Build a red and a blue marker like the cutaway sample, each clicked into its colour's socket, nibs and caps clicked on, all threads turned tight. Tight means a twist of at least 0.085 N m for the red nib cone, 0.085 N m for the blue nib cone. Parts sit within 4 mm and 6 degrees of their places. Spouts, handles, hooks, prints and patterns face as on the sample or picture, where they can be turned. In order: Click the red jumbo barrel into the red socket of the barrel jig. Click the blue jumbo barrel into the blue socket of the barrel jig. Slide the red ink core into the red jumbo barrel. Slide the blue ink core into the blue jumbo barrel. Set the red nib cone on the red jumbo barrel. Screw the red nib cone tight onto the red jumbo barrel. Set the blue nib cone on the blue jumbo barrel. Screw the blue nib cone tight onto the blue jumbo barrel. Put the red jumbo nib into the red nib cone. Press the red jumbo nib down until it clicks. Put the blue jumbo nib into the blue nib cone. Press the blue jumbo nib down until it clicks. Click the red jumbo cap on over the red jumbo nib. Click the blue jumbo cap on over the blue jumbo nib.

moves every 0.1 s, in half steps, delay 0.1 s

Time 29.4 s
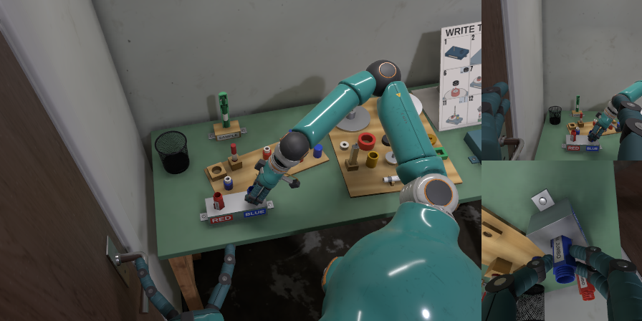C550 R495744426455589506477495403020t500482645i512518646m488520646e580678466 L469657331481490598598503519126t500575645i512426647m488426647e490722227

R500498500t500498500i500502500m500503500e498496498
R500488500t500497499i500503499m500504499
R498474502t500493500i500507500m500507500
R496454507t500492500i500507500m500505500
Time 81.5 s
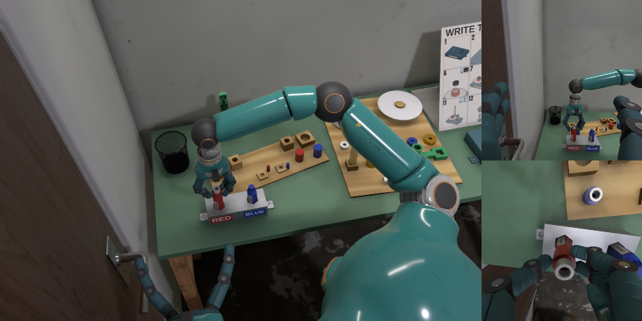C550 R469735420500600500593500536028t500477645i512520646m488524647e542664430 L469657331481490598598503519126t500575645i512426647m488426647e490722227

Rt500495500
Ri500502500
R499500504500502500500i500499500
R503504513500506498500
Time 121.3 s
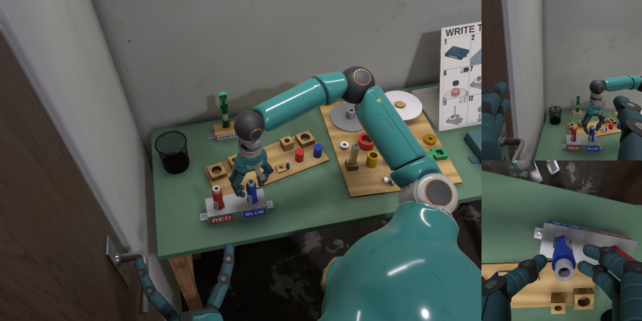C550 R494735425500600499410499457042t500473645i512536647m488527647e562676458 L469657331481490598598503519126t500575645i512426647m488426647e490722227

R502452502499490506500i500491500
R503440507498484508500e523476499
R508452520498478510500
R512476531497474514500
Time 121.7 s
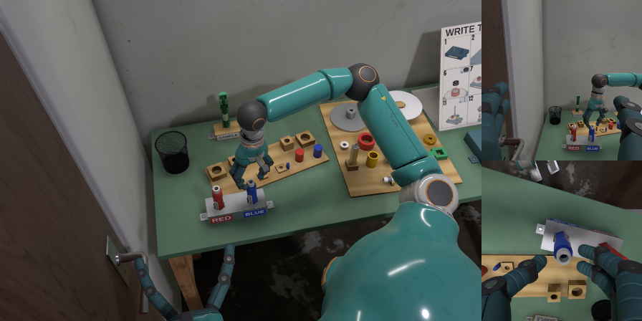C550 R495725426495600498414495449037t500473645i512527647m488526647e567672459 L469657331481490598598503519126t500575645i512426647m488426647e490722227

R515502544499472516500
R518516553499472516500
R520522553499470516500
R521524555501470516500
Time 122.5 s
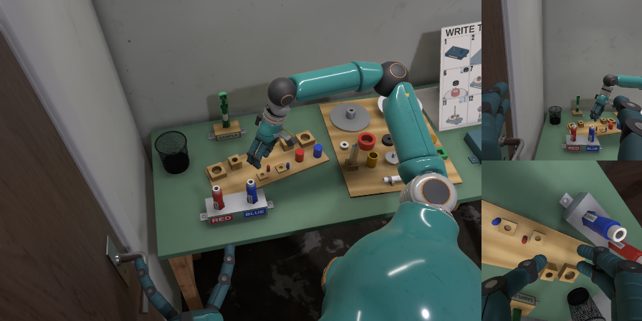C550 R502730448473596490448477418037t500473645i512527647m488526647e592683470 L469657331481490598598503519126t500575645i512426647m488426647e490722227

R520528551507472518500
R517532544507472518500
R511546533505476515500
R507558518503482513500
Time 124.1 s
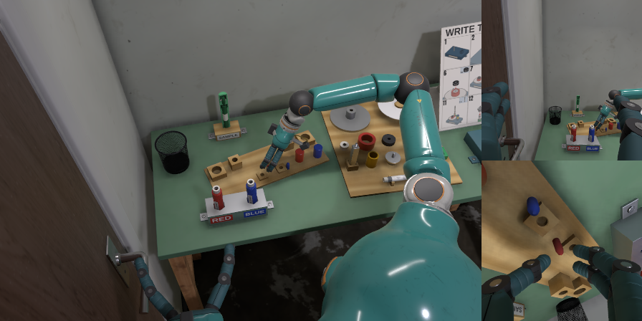C550 R506754460459590484480474406026t500479645i512521646m488521646e605695474 L469657331481490598598503519126t500575645i512426647m488426647e490722227

Rt500507498i500494498m500494498e500500500
Rt500500501i500500501m500500501
R500498500t500504500i500497500m500497500
Rt500496501i500502501m500503501
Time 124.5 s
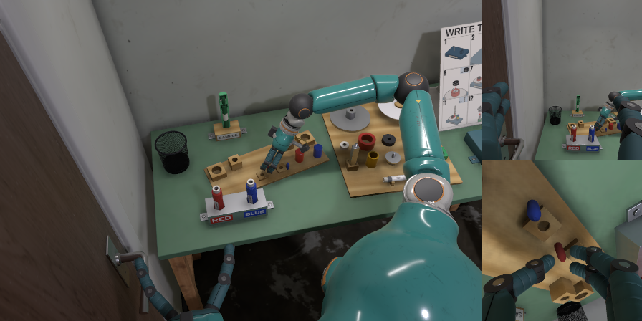C550 R506755460459590484480474406017t500483644i512518646m488517646e605695474 L469657331481490598598503519126t500575645i512426647m488426647e490722227

Rt500496501
Rt500496501i500502501
Rt500503501i500496501m500496501
Rm500496500
Rt500505500i500495500m500495500
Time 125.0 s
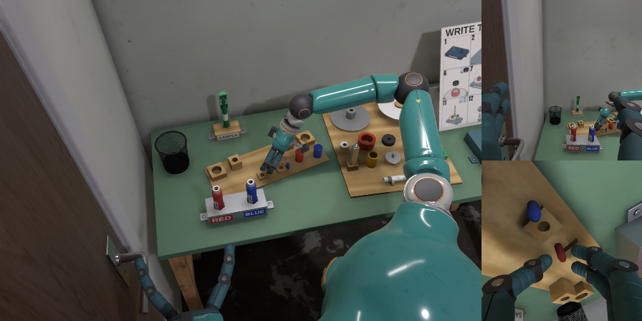C550 R506755460459590484480474406020t500481646i512518647m488518647e605695474 L469657331481490598598503519126t500575645i512426647m488426647e490722227

Rt500506500i500494500m500495500
Rt500505500i500494500m500495500
Rt500505500i500494500m500495500
Rt500505500i500494500m500495500
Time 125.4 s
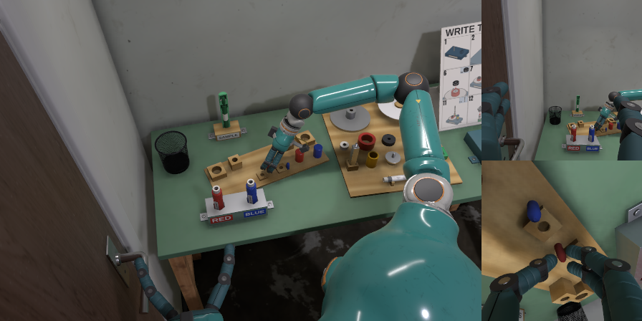C550 R506755460459590484480474406008t500487646i512512647m488512647e605695474 L469657331481490598598503519126t500575645i512426647m488426647e490722227

Rt500501500i500499500m500495500
Ri500499499m500495500
Rt500503499i500496499m500499500
Rt500507498i500493498m500498499
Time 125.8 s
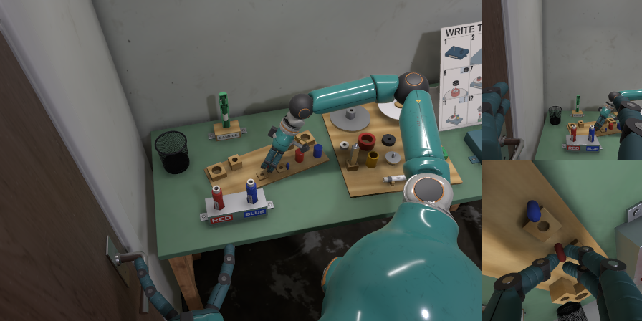C550 R506755460459590484480474406004t500488646i512511647m488507647e605695474 L469657331481490598598503519126t500575645i512426647m488426647e490722227

hold
R500496500t500506498
R500490500m500499499
R500480502i500493497
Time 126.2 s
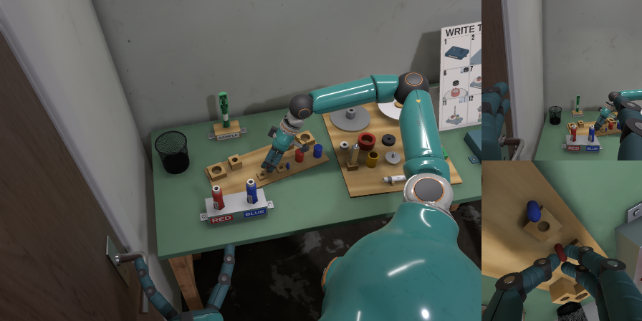C550 R506755460459590484480474406001t500490646i512511648m488506646e605694473 L469657331481490598598503519126t500575645i512426647m488426647e490722227

R500470502
R500466500
R500472500
R500482500
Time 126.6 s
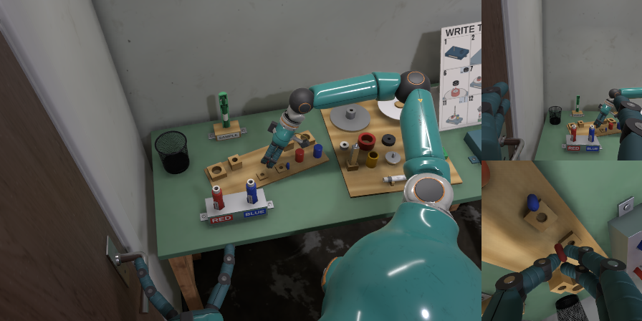C550 R506749460459590484480474406001t500490646i512511648m488505645e605693473 L469657331481490598598503519126t500575645i512426647m488426647e490722227

hold
hold
hold
R490492490
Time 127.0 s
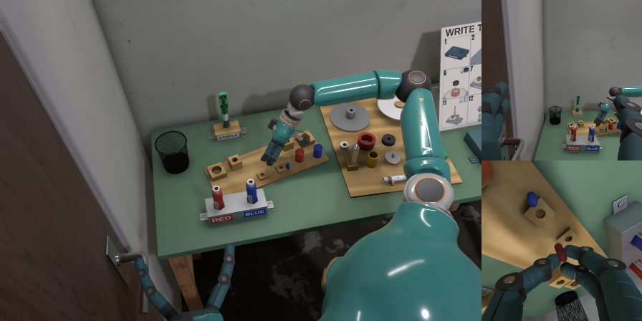C550 R506747460459590484480474406001t500490646i512511648m488505645e605692473 L469657331481490598598503519126t500575645i512426647m488426647e490722227

R478484479
R463472462498500500500
R449464449
R439456438498500500500e428476491
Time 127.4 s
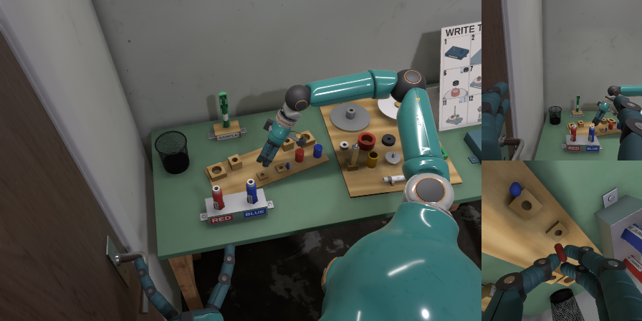C550 R500743454459590484480473406001t500490646i512511648m488505645e597691473 L469657331481490598598503519126t500575645i512426647m488426647e490722227

R434452433496500499500
R435452431
R434454433496500499500
R434450435
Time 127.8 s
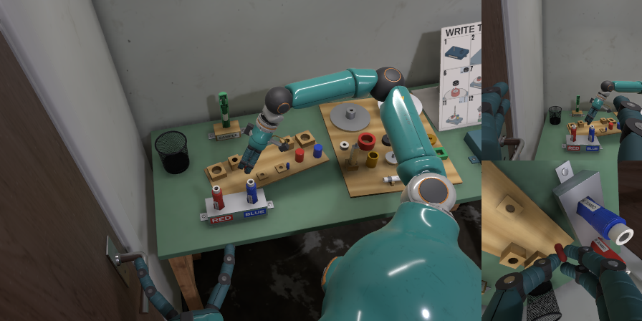C550 R486732439460590482479472406001t500490646i512511648m488505645e580686469 L469657331481490598598503519126t500575645i512426647m488426647e490722227

R434450433498500500500e423474466
R438454436498500500500e429470461
R444462443496500499500e438478463
R465488464
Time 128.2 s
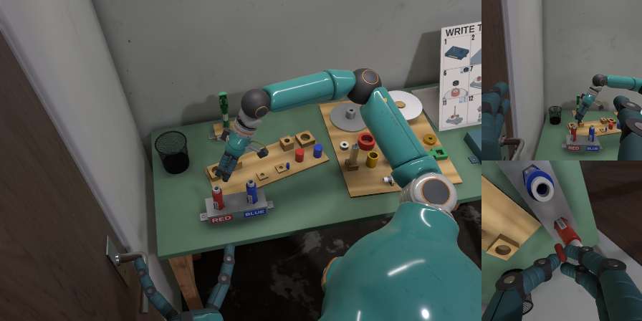C550 R472722425460590480479470407001t500490646i512511648m488505645e563681461 L469657331481490598598503519126t500575645i512426647m488426647e490722227

R485514485
R496516497
hold
hold
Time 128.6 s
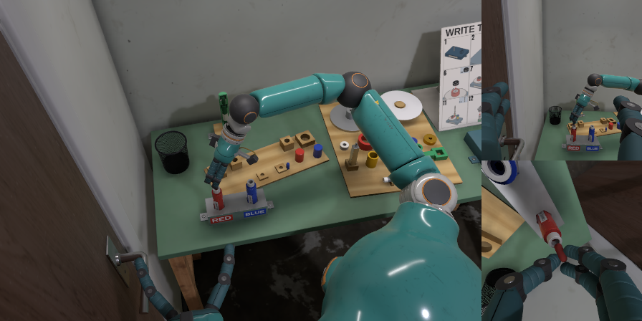C550 R469723421460590479479469407001t500490646i512511648m488505645e561682460 L469657331481490598598503519126t500575645i512426647m488426647e490722227

R500500500
hold
R502504500500500502500
R502508500
R502512500500500502500
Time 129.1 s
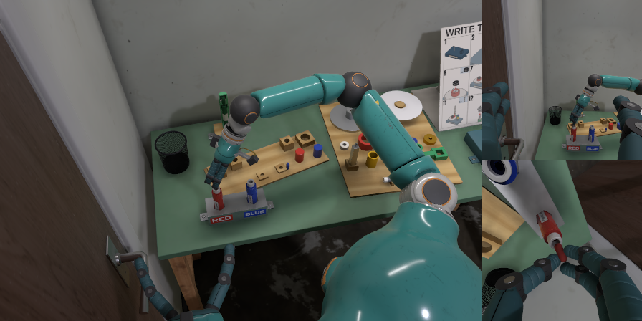C550 R469724421460589479479469407001t500490646i512511648m488505645e562682461 L469657331481490598598503519126t500575645i512426647m488426647e490722227

R500512500
R500512500
R500510500
R500506500
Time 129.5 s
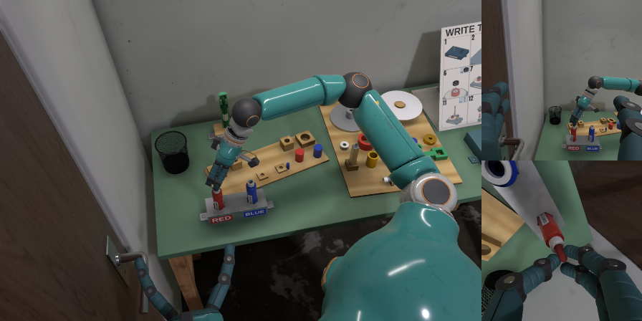C550 R469726421459589479479469407001t500490646i512511648m488505645e562683461 L469657331481490598598503519126t500575645i512426647m488426647e490722227

hold
hold
Rt500503498i500495498
Rt500501499i500498499
Rt500499500i500501500m500501500
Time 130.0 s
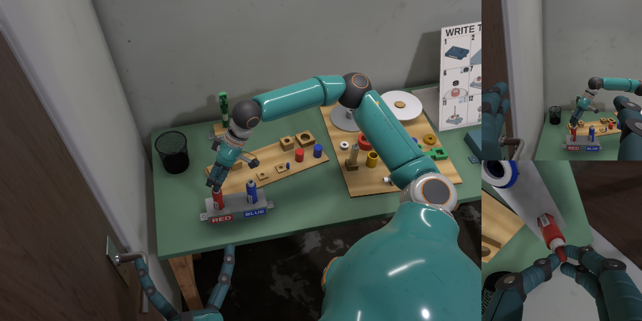C550 R469727421459589479479469407001t500490646i512511648m488505645e562683461 L469657331481490598598503519126t500575645i512426647m488426647e490722227

Rt500498500i500502500m500503500
Rt500497500i500503500m500504500
Rt500496500i500504500m500505500
Rt500489500i500510499m500513501
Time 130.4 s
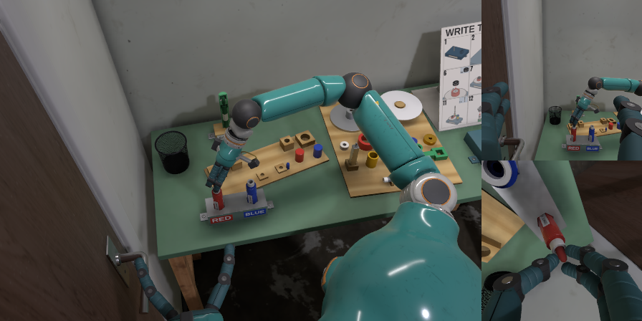C550 R469727421459589479479469407006t500487646i512513648m488508645e562683461 L469657331481490598598503519126t500575645i512426647m488426647e490722227

Rm500512501
Ri500506499m500510501
hold
hold
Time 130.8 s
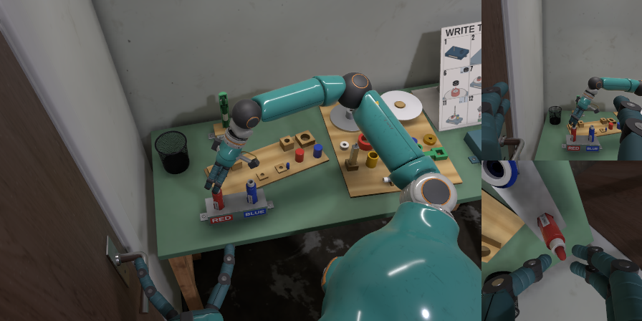C550 R469727421459589479479469407026t500477646i512522647m488520646e562683461 L469657331481490598598503519126t500575645i512426647m488426647e490722227

hold
R500498500502500500500
R500490498510500500500
R500482498518500500500
R501476494525502497500
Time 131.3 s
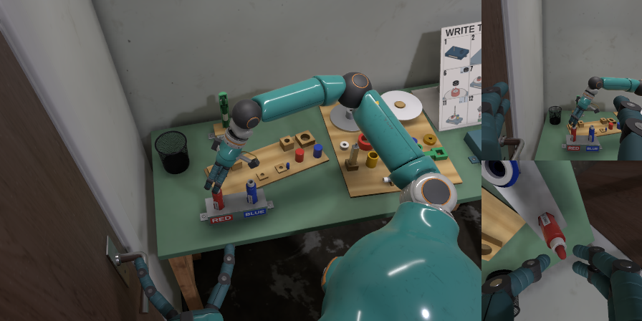C550 R469725421459590484479474406028t500477646i512522647m488521646e561681460 L469657331481490598598503519126t500575645i512426647m488426647e490722227

R500476492531502498500
R499486485535500499500
R498500479535500497500e474462460
R499506475533502497500
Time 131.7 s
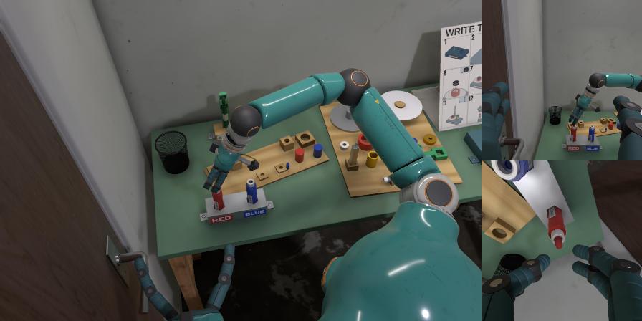C550 R469722420460591506479497402028t500477646i512522647m488521646e557673453 L469657331481490598598503519126t500575645i512426647m488426647e490722227

R499508473533502499500
R501508478531500498500
R499506484525500499500
R498502489
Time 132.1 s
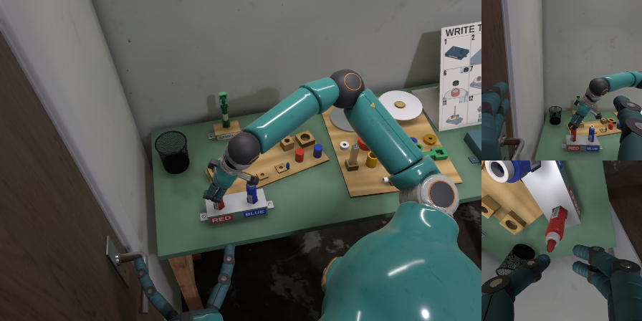C550 R469723415461588528478520405028t500477646i512522647m488521646e551668444 L469657331481490598598503519126t500575645i512426647m488426647e490722227

R501502496504500499500
hold
R500500500500500500500
R500502500
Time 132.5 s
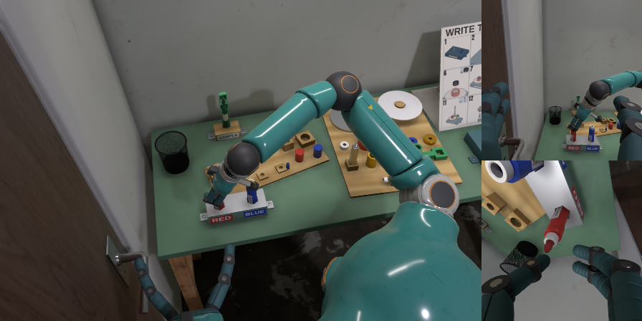C550 R469723414461587531478524405028t500477646i512522647m488521646e550667443 L469657331481490598598503519126t500575645i512426647m488426647e490722227

R500508500
R502512502
R502516502
R500516500m500501500
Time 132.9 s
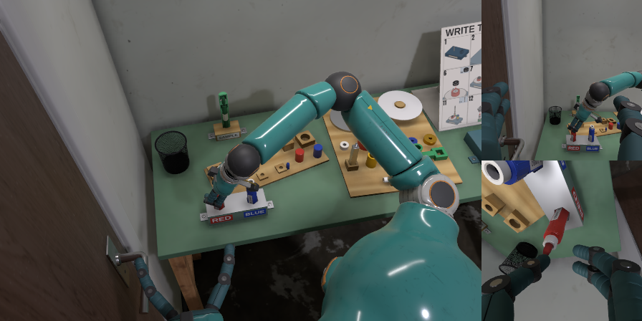C550 R469725415461587531478524405027t500477646i512522647m488521646e550668444 L469657331481490598598503519126t500575645i512426647m488426647e490722227

R500520500
R500526500t500501500
R502530500
R502534502
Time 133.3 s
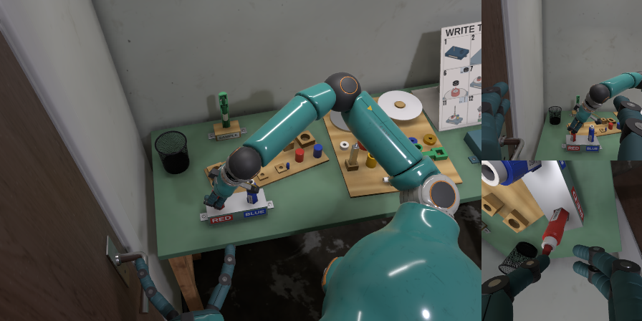C550 R469726414460586532478525406028t500476645i512522647m488522646e550669444 L469657330481490598598503519126t500575645i512426647m488426647e490722227

hold
Rt500502501
hold
hold
R502518502
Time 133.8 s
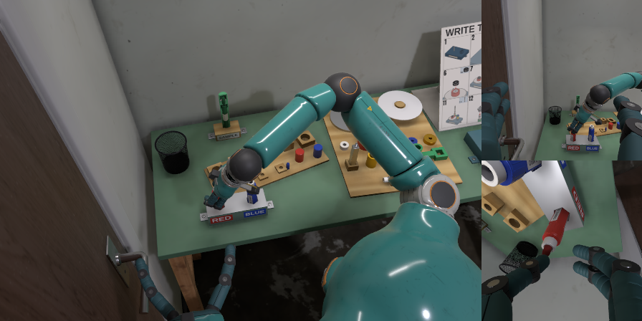C550 R469726414460585533478526406029t500476645i512522647m488522646e549669444 L469657330481490598598503519126t500575645i512426647m488426647e490722227

R500506502e504496501
R500492502t500503501
R500484502t500502501
R500484502
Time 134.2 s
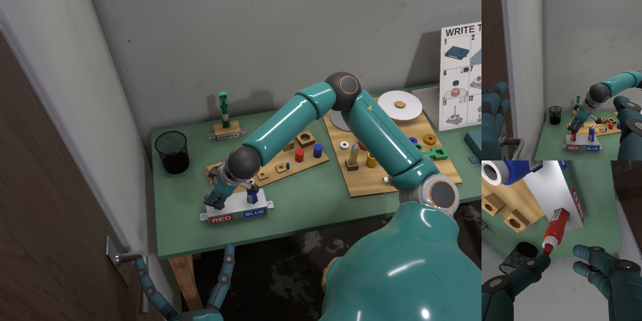C550 R469725415461587532478525406027t500478646i512522647m488522646e550667443 L469657331481490598598503519126t500575645i512426647m488426647e490722227

Rt500499500
hold
hold
R500486500t500501499
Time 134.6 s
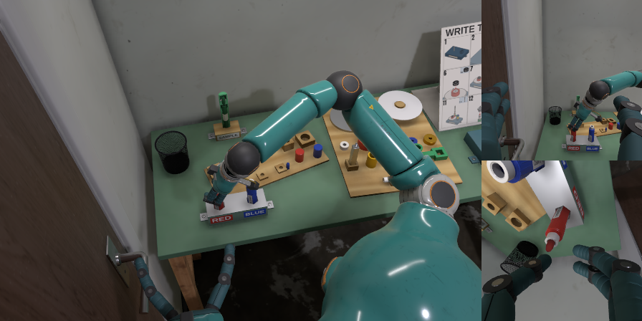C550 R469723415461587531478524405027t500478646i512522647m488522646e550667443 L469657331481490598598503519126t500575645i512426647m488426647e490722227

R505472503i500498500m500498500
R524474521494498501500t500501500
R548488543488496500500
R567508563484496499500
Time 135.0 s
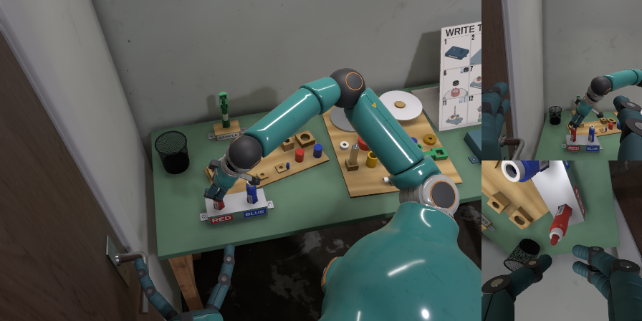C550 R473719418461588528479521405025t500479645i512520647m488520646e557667449 L469657330481490598598503519126t500575645i512426647m488426647e490722227

R575522571482494496500e594522571
R577530571482494496500
R577532569480494498500
R577532571480494498500
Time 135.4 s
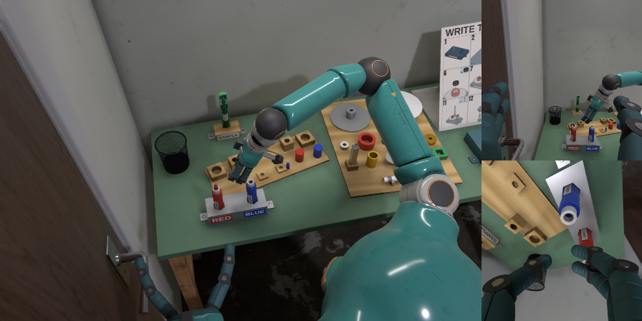C550 R489723432461591514483508402024t500479646i512520647m488520646e579673464 L469657331481490598598503519126t500575645i512426647m488426647e490722227

R577530573482494496500
R579530574482494496500e605532524
R577530571482494498500e603530513
R577530571482494496500e595530506
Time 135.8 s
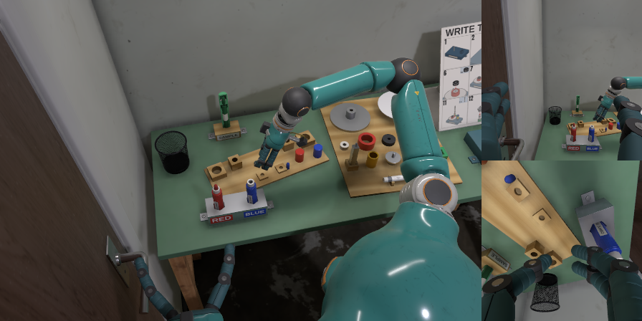C550 R506730448462593499488494401024t500479646i512520647m488520646e603681470 L469657331482490598598503519126t500575645i512426647m488426647e490722227

R575536569480494496500e584528499
R556550553482494496500
R536566534486494497500
R517562518490496498500
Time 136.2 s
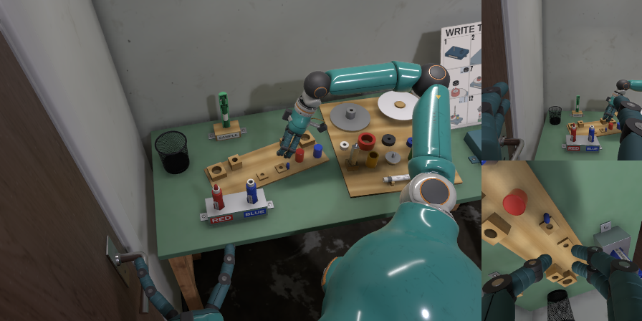C550 R520740460465592485492481402024t500479646i512520647m488520646e616687470 L469657331481490598598503519126t500575645i512426647m488426647e490722227

R505542505494498499500
R500520500
hold
hold
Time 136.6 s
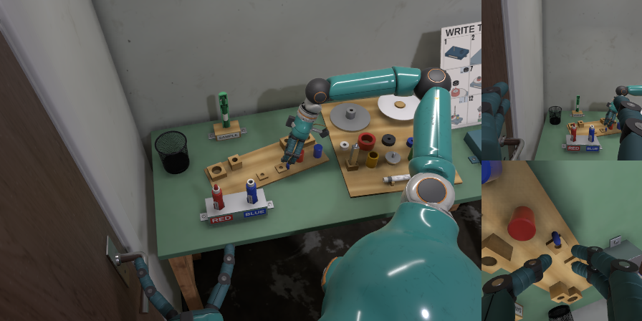C550 R521747462466592480494477403024t500479646i512520647m488520646e616689470 L469657331481490598598503519126t500575645i512426647m488426647e490722227

R498508500
R496518499498500500500
R498528498
R500532500
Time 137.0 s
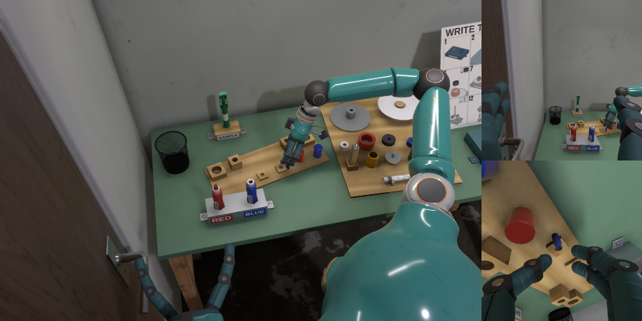C550 R521751461466592480493476403024t500479646i512520647m488520646e615690471 L469657331481490598598503519126t500575645i512426647m488426647e490722227

R500528500
R500522500
R500512500
hold
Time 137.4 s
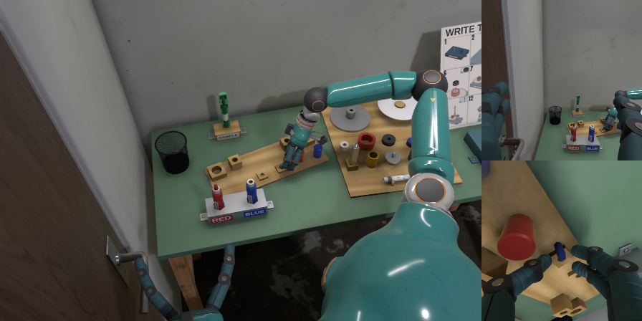C550 R521755461466592480494476403024t500479646i512520647m488520646e615691471 L469657331481490598598503519126t500575645i512426647m488426647e490722227

hold
Rt500505500i500496500m500497500
Rt500506500i500495500m500496500
Ri500495500m500496500
Rt500506500i500495500m500496500
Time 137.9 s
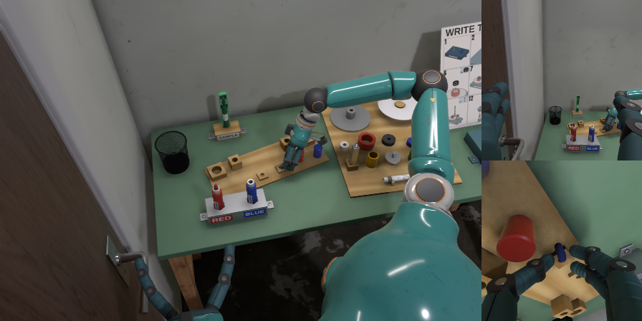C550 R521755461466592480494476403015t500484646i512516647m488517646e615691471 L469657331481490598598503519126t500575645i512426647m488426647e490722227

Rt500506500i500495500m500496500
Rt500506500i500495500m500496500
Rt500506500i500495500m500496500
Rt500501500i500499500m500496501
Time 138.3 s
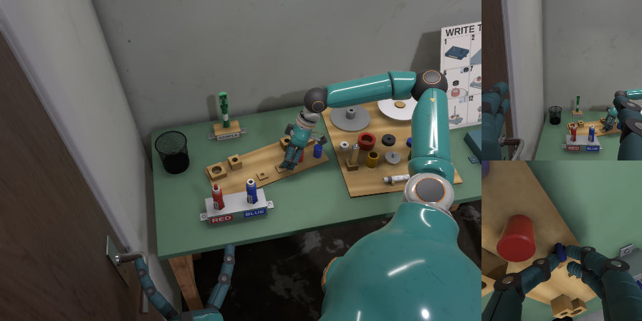C550 R521755461466592480494476403006t500490646i512512647m488512646e615691471 L469657331481490598598503519126t500575645i512426647m488426647e490722227

Rm500496500
Rm500495500
Rm500494500
Rt500503499i500497499m500499500
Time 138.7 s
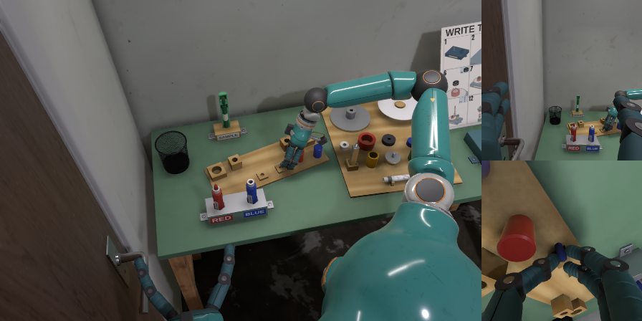C550 R521755461466592480493476403004t500489646i512512647m488507647e615691471 L469657331481490598598503519126t500575645i512426647m488426647e490722227

Rt500506497i500495498m500498498
Rt500505498m500500499
hold
R500494500
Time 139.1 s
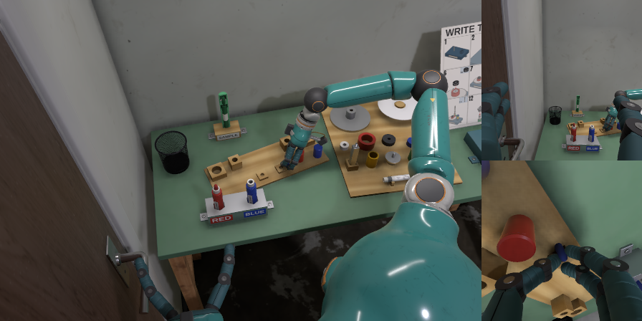C550 R521755461466592480494476403001t500491645i512512647m488506646e615691471 L469657331481490598598503519126t500575645i512426647m488426647e490722227

R500484500
R500474500t500504499
R500468500
R500468500
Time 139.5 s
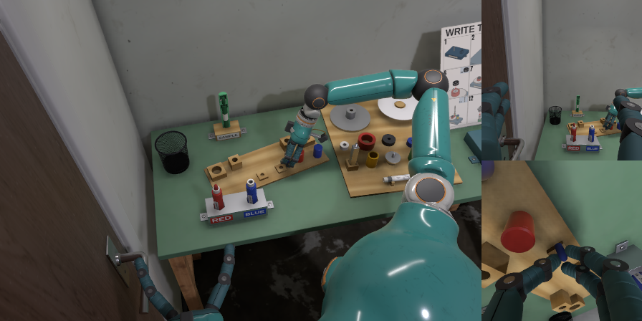C550 R521750461466592480493476403001t500491646i512512647m488506646e616690471 L469657331481490598598503519126t500575645i512426647m488426647e490722227

R500476500i500494498
R500488500
Rm500499499
hold
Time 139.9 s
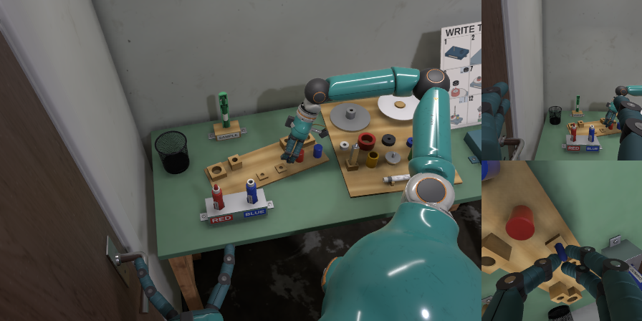C550 R521747461466592480493476403001t500491646i512512647m488506645e616690471 L469657331481490598598503519126t500575645i512426647m488426647e490722227

Rt500504498m500499500
R498498498
R492494490
R483486482
R472474468498500500500e469486502
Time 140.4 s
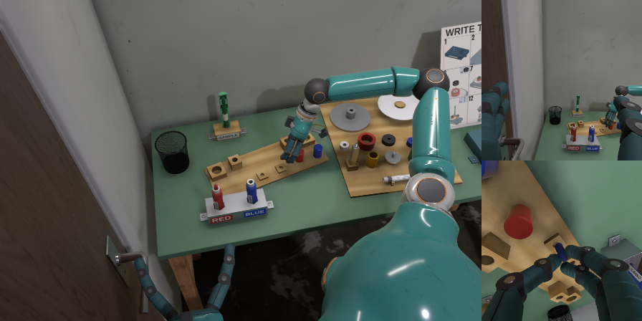C550 R520746460466592480493476403000t500491646i512512647m488505646e614689471 L469657331481490598598503519126t500575645i512426647m488426647e490722227

R461464453e457480501
R453456443498500500500e449482502
R448452436496500499500e441482500
R446450436e440476496
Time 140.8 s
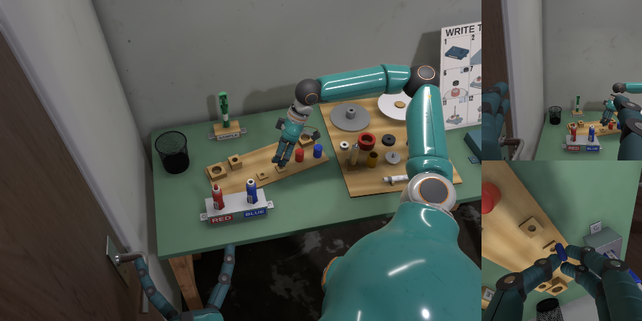C550 R511738449467592479493475403000t500491646i512512647m488505646e603685471 L469657331481490598598503519126t500575645i512426647m488426647e490722227

R446448436496500499500e436476493
R448450436496500499500e437474489
R448450438496500501500
R451456441
